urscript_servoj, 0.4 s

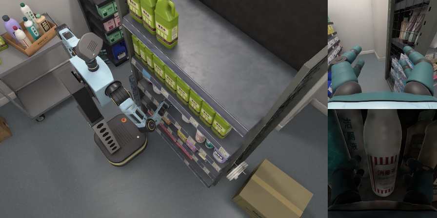R joints 6 41 -35 88 71 21 60, 594 -240 95, 97 25 0, 25 -97 0, 89, tips 19 -53 131, 19 52 131, -19 53 131, -19 -53 131. L joints -7 92 -85 111 70 85 72, 268 365 106, 94 -34 0, -34 -94 0, 89, tips 18 52 131, 19 -52 131, -19 -52 131, -19 52 131. Torso joints 733. Base. Camera -178 -1009 1655, 28 38 -88, 77 -64 -3
servoj([0.1095, 0.7129, -0.6052, 1.5429, 1.2391, 0.3608, 1.0405]) # right
rq_move(51) # right
set_thumb([0.019, -0.053, 0.131]) # right
set_index([0.019, 0.052, 0.131]) # right
set_middle([-0.019, 0.053, 0.131]) # right
set_ring([-0.019, -0.053, 0.131]) # right
servoj([-0.1146, 1.6095, -1.4900, 1.9357, 1.2303, 1.4886, 1.2520]) # left
rq_move(53) # left
set_thumb([0.018, 0.052, 0.131]) # left
set_index([0.019, -0.052, 0.131]) # left
set_middle([-0.019, -0.052, 0.131]) # left
set_ring([-0.019, 0.052, 0.131]) # left
set_torso([0.733])
set_base([0.000, 0.000, 0.0000])

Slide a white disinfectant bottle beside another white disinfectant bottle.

servoj([0.1936, 0.6650, -0.6322, 1.4627, 1.2215, 0.3307, 1.0565]) # right
rq_move(50) # right
set_index([0.019, 0.053, 0.131]) # right
servoj([-0.1150, 1.6090, -1.4904, 1.9348, 1.2293, 1.4901, 1.2520]) # left
rq_move(54) # left
set_thumb([0.019, 0.052, 0.131]) # left
